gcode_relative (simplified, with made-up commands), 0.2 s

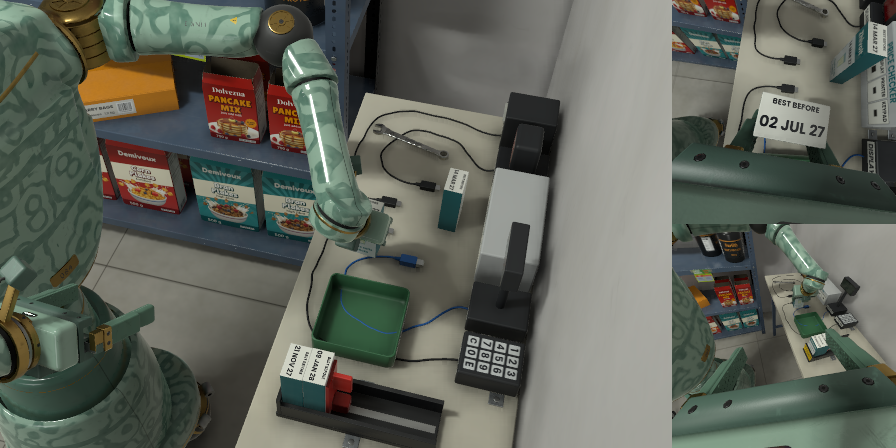R 404 -116 364, 7 85 -52, 97 7 25, 110. L 523 325 104, -8 55 -83, 99 15 1, 55. Base. Camera 882 -422 1124, -31 56 -77, 87 49 0

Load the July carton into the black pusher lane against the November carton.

T2 G91 G1 X-1.7 Y-6.1 Z44.6 A-0.1 B-0.2 C-10.0 S52.2
